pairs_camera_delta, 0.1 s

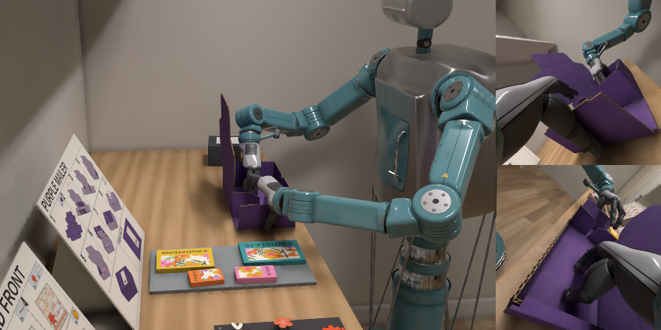R 15 73 1680, -2 95 32, -2 32 -95, 46, tips 15 16 124, 21 77 125, 4 77 125. L 28 102 1458, -36 52 77, 37 84 -39, 96, tips 15 14 122, 21 -106 124, 4 -107 126. Base. Camera 627, 2 -95 -32

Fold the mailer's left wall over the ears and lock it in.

R: position x=+0 y=+7 z=+4 rotation rx=+0.9 ry=+0.2 rz=-0.3 grip=+4 thumb thumb_x=+0 thumb_y=-1 thumb_z=+0 index index_x=+0 index_y=+4 index_z=+1 middle middle_x=-1 middle_y=+2 middle_z=+1 | L: position x=-2 y=-27 z=+1 rotation rx=+0.5 ry=+0.0 rz=+0.0 thumb thumb_x=+0 thumb_y=-2 thumb_z=+1 index index_x=+0 index_y=+0 index_z=+1 middle middle_x=+0 middle_y=+0 middle_z=+0 | base forward=+0 left=+0 turn_left=+0.0
